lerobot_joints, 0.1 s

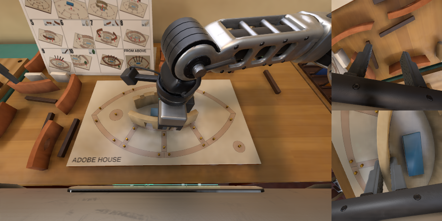R joints 85 21 -87 128 -95 84 16, 269 7 61, -1 17 -98, 100 1 0, 13. L joints 103 88 -80 125 -76 108 -85, 300 361 165, 0 0 -100, -82 57 0, 50. Torso joints 315. Base. Head 0 58. Camera 109 0 374, 53 0 -85, 0 -100 0
{"right_j1.pos": 85.5, "right_j2.pos": 21.0, "right_j3.pos": -86.7, "right_j4.pos": 128.0, "right_j5.pos": -94.9, "right_j6.pos": 84.3, "right_j7.pos": 16.2, "right_grip.pos": 12, "left_j1.pos": 102.6, "left_j2.pos": 87.9, "left_j3.pos": -79.7, "left_j4.pos": 125.1, "left_j5.pos": -75.8, "left_j6.pos": 108.4, "left_j7.pos": -85.2, "left_grip.pos": 45, "t1.pos": 315.5, "forward.pos": 0.0, "left.pos": 0.0, "turn_left.pos": 0.0, "pan.pos": 0.0, "tilt.pos": 58.0}

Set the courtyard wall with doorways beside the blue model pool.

{"right_j1.pos": 85.0, "right_j2.pos": 21.2, "right_j3.pos": -87.2, "right_j4.pos": 128.2, "right_j5.pos": -95.6, "right_j6.pos": 84.0, "right_j7.pos": 16.6, "right_grip.pos": 0, "left_j1.pos": 102.6, "left_j2.pos": 87.9, "left_j3.pos": -79.7, "left_j4.pos": 125.1, "left_j5.pos": -75.8, "left_j6.pos": 108.4, "left_j7.pos": -85.2, "left_grip.pos": 45, "t1.pos": 315.5, "forward.pos": -0.1, "left.pos": 0.0, "turn_left.pos": 0.0, "pan.pos": 0.0, "tilt.pos": 57.9}
